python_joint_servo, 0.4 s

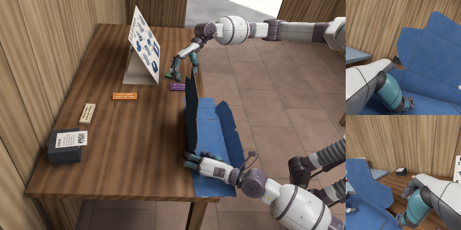R joints 73 59 -42 98 94 -49 17, 771 -247 941, -9 62 -78, 96 25 9, 49, tips 21 24 153, 30 93 155, 6 93 155. L joints 37 36 -28 109 19 -18 75, 733 100 800, 40 -79 -47, -91 -28 -31, 57, tips 34 -21 153, 30 -100 155, 6 -98 154. Torso joints 413. Base. Camera 899 818 1673, -6 -74 -67, -100 2 7
right.servo_j([1.266, 1.022, -0.731, 1.715, 1.647, -0.847, 0.302])
right.gripper.move(0.049)
right.move_thumb(0.021, 0.024, 0.153)
right.move_index(0.030, 0.093, 0.155)
right.move_middle(0.006, 0.093, 0.155)
left.servo_j([0.646, 0.634, -0.486, 1.905, 0.326, -0.317, 1.304])
left.gripper.move(0.057)
left.move_thumb(0.034, -0.021, 0.153)
left.move_index(0.030, -0.100, 0.155)
left.move_middle(0.006, -0.098, 0.154)
torso.move(0.413)
base.move(0.000, 0.000, 0.000)

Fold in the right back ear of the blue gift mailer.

right.servo_j([1.118, 1.053, -0.766, 1.737, 1.569, -0.640, 0.523])
right.gripper.move(0.062)
right.move_thumb(0.021, 0.017, 0.153)
right.move_index(0.030, 0.099, 0.155)
right.move_middle(0.006, 0.100, 0.154)
left.servo_j([0.670, 0.650, -0.516, 1.912, 0.276, -0.363, 1.297])
left.gripper.move(0.062)
left.move_thumb(0.021, -0.016, 0.153)
left.move_index(0.030, -0.099, 0.155)
left.move_middle(0.006, -0.097, 0.154)
torso.move(0.412)
